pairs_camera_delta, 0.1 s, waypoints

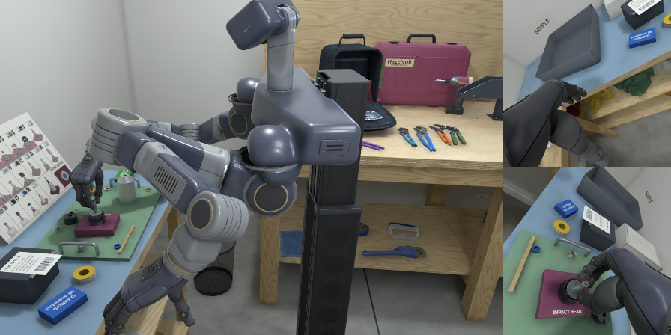R -464 101 1198, 1 92 38, -34 36 -87, 14, tips 15 34 124, 25 65 126, 6 60 125, -10 42 57, -22 41 51. L -163 256 675, 0 91 42, 100 -3 8, 96, tips 15 12 123, 21 -106 124, 4 -106 125, -13 -107 122, -28 -104 102. Base. Camera 699, 1 -91 -42

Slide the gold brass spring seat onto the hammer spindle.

R: position x=+0 y=-1 z=-1 rotation rx=+0.3 ry=-0.3 rz=+0.2 grip=+5 thumb thumb_x=+0 thumb_y=-4 thumb_z=+0 index index_x=-1 index_y=-1 index_z=+0 middle middle_x=+0 middle_y=+3 middle_z=+0 ring ring_x=+0 ring_y=-2 ring_z=+5 little little_x=+1 little_y=-3 little_z=+7 | L: position x=+0 y=+0 z=+0 rotation rx=+0.0 ry=+0.0 rz=+0.1 | base forward=+0 left=+0 turn_left=+0.0
